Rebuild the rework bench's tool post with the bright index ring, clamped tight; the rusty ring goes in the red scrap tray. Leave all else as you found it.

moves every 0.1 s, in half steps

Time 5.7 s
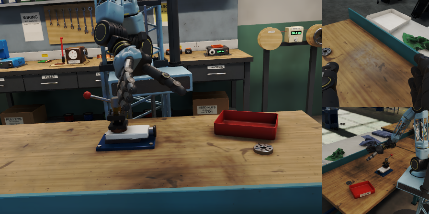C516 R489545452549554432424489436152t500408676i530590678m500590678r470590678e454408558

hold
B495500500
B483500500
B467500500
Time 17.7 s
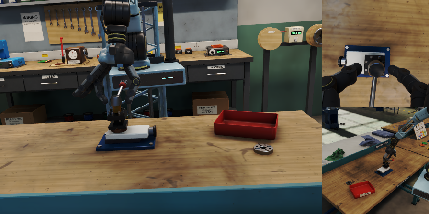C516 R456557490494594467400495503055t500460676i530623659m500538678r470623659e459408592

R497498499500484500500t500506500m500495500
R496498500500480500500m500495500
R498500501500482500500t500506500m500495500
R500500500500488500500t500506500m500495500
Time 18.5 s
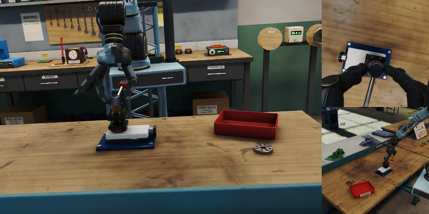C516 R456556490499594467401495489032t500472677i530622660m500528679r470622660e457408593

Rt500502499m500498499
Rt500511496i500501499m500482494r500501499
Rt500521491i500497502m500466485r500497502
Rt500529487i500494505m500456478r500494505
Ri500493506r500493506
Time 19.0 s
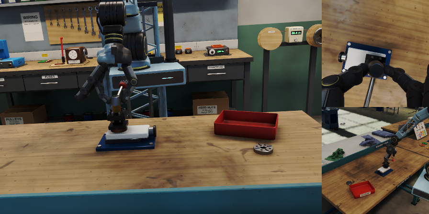C516 R456557490499594467401495489028t500474675i530614666m500526677r470614666e457408593

Ri500495504r500495504
R498496501i500495503r500495503
R498482501i500496503r500496503
R500466500
R500458500
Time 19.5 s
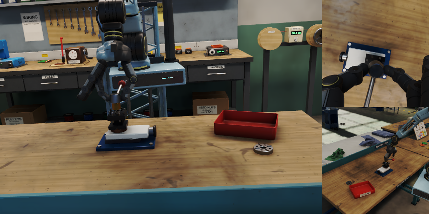C516 R456555490499594467401495489028t500474675i530607671m500526677r470607671e457407595

R500460500
R500472500
hold
hold
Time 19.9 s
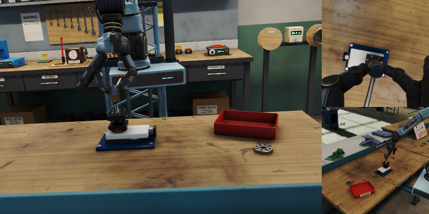C516 R456548490499594467401495489028t500474675i530608670m500526677r470608670e457406600

hold
R512508480500504500500
R522520456500508500500
R531542437503510501500
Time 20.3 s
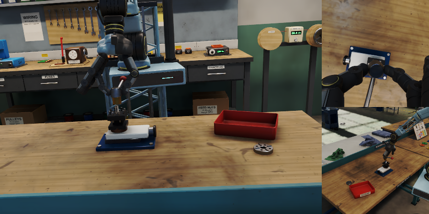C516 R458550486498594467400495492028t500474675i530608670m500526677r470608670e458407594

R538556431501510502500
R538568431501510502500e519534394
R535574435499510503500
R532578439498510501500
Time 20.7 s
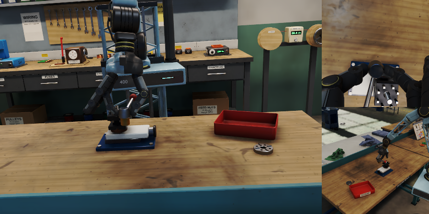C516 R465564471494595468400493500028t500474675i530608670m500526677r470608670e462415572

R534576442498508501500
R522572458500506500500
R512566475500504500500
R505548493
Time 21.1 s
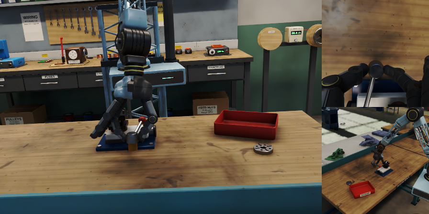C516 R470581462492595469400493504028t500474675i530608670m500526677r470608670e470424555

R502530499t500521492m500467486r500499500
R501512502t500507498m500488497r500499500
Rt500499500m500500501r500501500
Rm500501500
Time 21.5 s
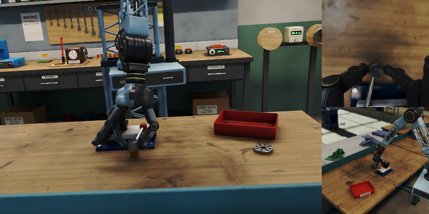C516 R471584462492595468400493505031t500473676i530608670m500527678r470604673e472426552

R498502501t500499500
Rm500500499
Rt500498500m500502500r500500501
Rt500494500i500505496m500505500r500506496
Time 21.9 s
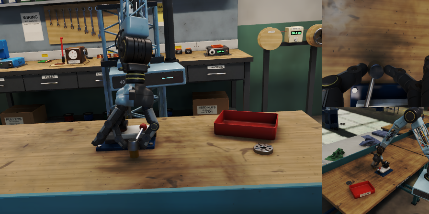C516 R470585462492595468400493505034t500471676i530608670m500529678r470608670e472426552

Rt500493500i500510492m500505500r500511492
Rt500496500i500510492m500502500r500511491
hold
Rr500508493
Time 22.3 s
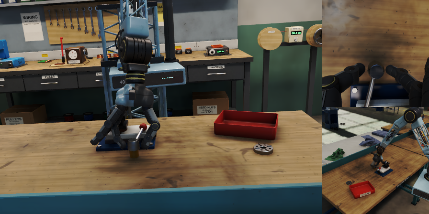C516 R470585462492595469400493505043t500466676i530613667m500533678r470616664e472426552

Rr500509492
Ri500513489
Rr500505496
R500494500t500498500i500509492m500502500r500505496
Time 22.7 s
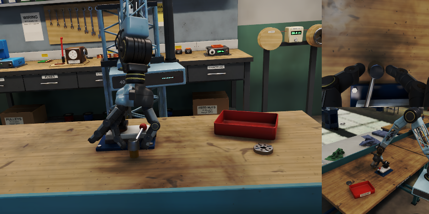C516 R470585462492595469400493505043t500466676i530622660m500532678r470622660e472426552

R500474500t500494500m500505500r500503497
R497450504t500491500m500509500
R487430523t500490500i500503497m500509500r500502498
R477426545499500498500t500493500
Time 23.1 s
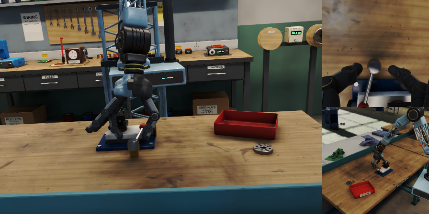C516 R470575464492595468400493505058t500459676i530622660m500540678r470622659e469421559

R467430564e455452589
R459440575501498497500e454456594
R458450580501498497500e460460593
R459462582500498496500e469468588
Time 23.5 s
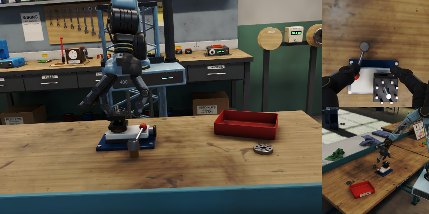C516 R462562479494594467400495504064t500455676i530622659m500543678r470623659e460412579

R463480570e479478569
R473496554
R486502528502500499500
hold
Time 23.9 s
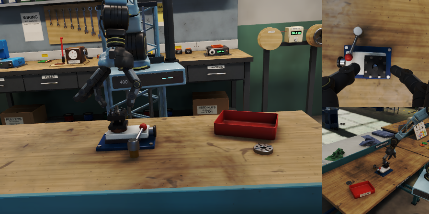C516 R456560491496594467400497503064t500455676i530622659m500543678r470623659e457408590

hold
hold
R500516500
R497534499
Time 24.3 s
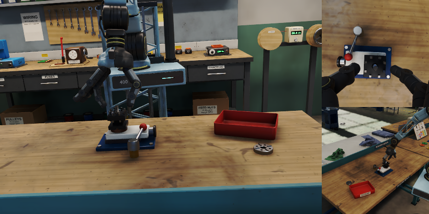C516 R456561491496594467400497503064t500455676i530622659m500543678r470623659e457409589

R499550498
R500554500t500502500i500502498m500498500r500502498
R501550502t500505500m500495500
R500538500
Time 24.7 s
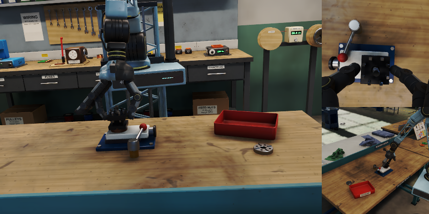C516 R455572490496594467400497503061t500456676i530621660m500541678r470623659e458412579

R500520500t500505500i500503497m500495500r500502498
Rt500505500m500495500
Rt500505500m500495500
Rt500505500m500495500
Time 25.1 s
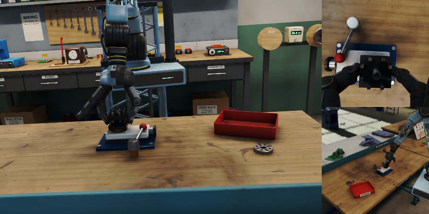C516 R455574490496594467400497503050t500462676i530621661m500535678r470622660e459413576

Rt500501500m500495500
Rm500495500
Rt500499500m500495500
Rm500495500
Rt500511497i500502498m500484495r500501499
Rt500523494i500499501m500469488r500498502
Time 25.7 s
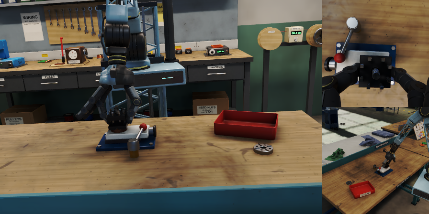C516 R455574490496594467400497503042t500463676i530620661m500529678r470621661e459413577

Rt500532489i500495504m500458480r500494505
Ri500493505r500492506
Ri500492506m500457480r500492506
R500498500i500492505r500493505
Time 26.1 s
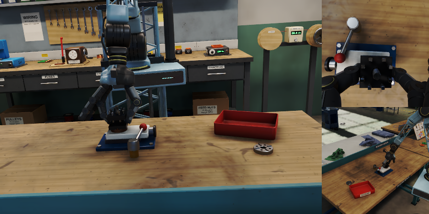C516 R456574490495594467400496503040t500466675i530612667m500529678r470612667e459413576

R500490500i500492505r500493505
R500476500
R500456500i500493504m500456479r500497502
R500440500i500494503r500500499
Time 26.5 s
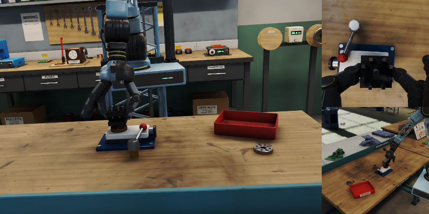C516 R456569490496594467400496503040t500466675i530603673m500530678r470606671e458411580

R498428501
R498418501i500496502r500498501
R500426500i500495502r500493504
R502444499
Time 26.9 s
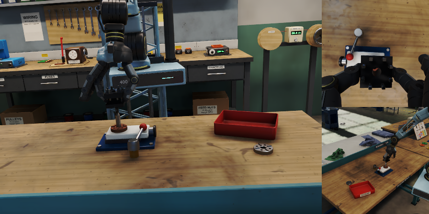C516 R455554490496594467400497503040t500467675i530597675m500530678r470603673e458407593

R500472500
hold
Rt500527491i500499501r500498501
hold
R499494498
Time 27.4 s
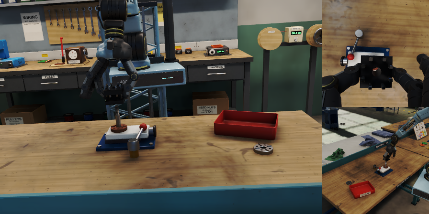C516 R455553490496594467400497503040t500467675i530595676m500530678r470599675e458407596

R491496480
R481502460
R470518441498502501500
R468534433
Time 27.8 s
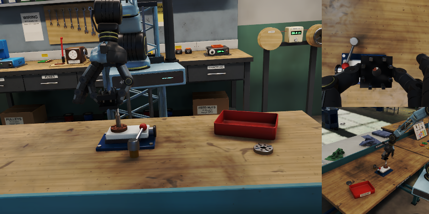C516 R451556481495594467400496504040t500467675i530595677m500530678r470599675e456409588

R469552435
R471562439498500501500e480536406
R471566443e481540408
R473566442496502502500e486544412
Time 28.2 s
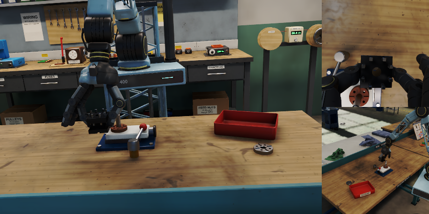C516 R444570467495594467400496504040t500467675i530595677m500530678r470599675e452416568

R474568444
R476568452
R485560472498500501500
R495548491
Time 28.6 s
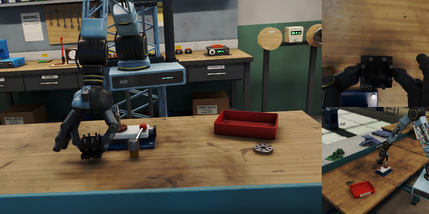C516 R440585458494594466400496505040t500467675i530595677m500530678r470599675e450426551

R501532502
R501524502t500521494m500465486r500499500
Rt500507499m500487497
Rt500499500m500500501r500501500
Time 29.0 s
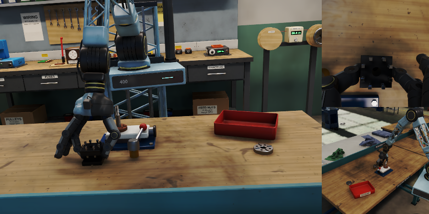C516 R440589458494594466400495505041t500465675i530595677m500530678r470597675e451429547

R501502502m500501500r500501500
Rm500501500
Rt500500499m500501500
Rt500498500m500503500
Rt500493500i500510495m500509500r500508495
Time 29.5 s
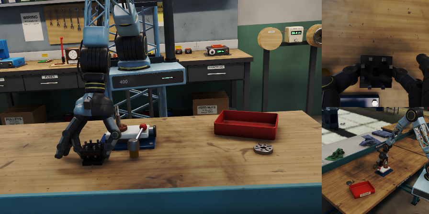C516 R440589458494594466400495505046t500463675i530595677m500532678r470599675e451429547

Rt500490501i500517491m500512500r500514491
Rt500490501i500517490m500508500r500520487
Rt500496501i500514491m500502500r500516489
Rt500501500i500510492r500511491
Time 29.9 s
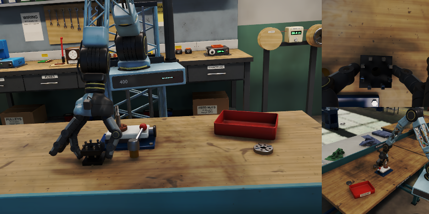C516 R440589458494594466400495505065t500454676i530613667m500542678r470618663e451429547

R500496500t500499500i500510492m500502500r500506495
R500482500t500495500i500508493m500506500r500504496
R500462500t500493500m500509500
R500438500t500494500r500504496
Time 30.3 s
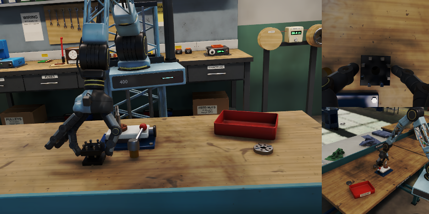C516 R440585458494594466400495505072t500451676i530623658m500547678r470621660e450427549

R500424500r500503497
R500430500i500501499
R499448498
R499472498r500503497
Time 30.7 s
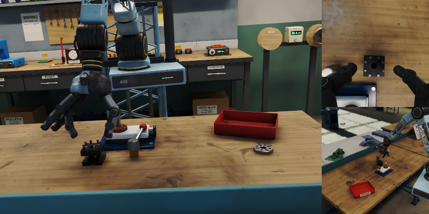C516 R440571458494594466400495505079t500448676i530624657m500550678r470620661e450421559

hold
hold
Rr500503497
Rt500499500r500505496
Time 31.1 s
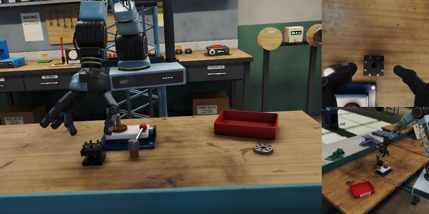C516 R440570458494594466400495505079t500448676i530625657m500550678r470619662e450421560

Rt500493502m500506501
Rt500483504m500519503
Rt500468502m500528502r500504496
Rt500470499m500532498
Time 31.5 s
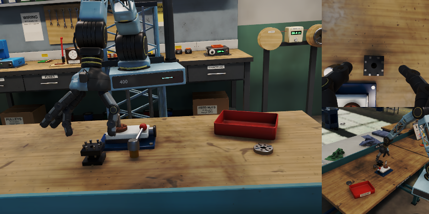C516 R440570458494594466400495505114t500431680i530625657m500568681r470622659e450421560

Rt500475496m500522497r500503497
Rt500488497r500503497
Rt500493498
hold
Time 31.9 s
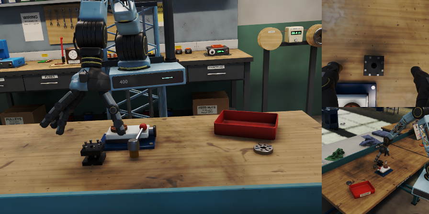C516 R440570458494594466400495505152t500409676i530625657m500590678r470621660e450421560

Rt500500499m500498500
R502500504t500505500m500495500
R505500509503500501500t500508500m500492500
R508500514506500499500t500510500m500491500
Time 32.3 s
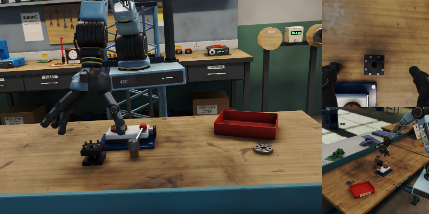C516 R441570459494594466400495505149t500413676i530625657m500585679r470621661e451420560

R510500518506500499500t500510500m500490500
R509500520506500499500t500509499m500490499e493496508
R512500525508500498500t500507499m500490499
R511502528510500497500t500506500m500490500
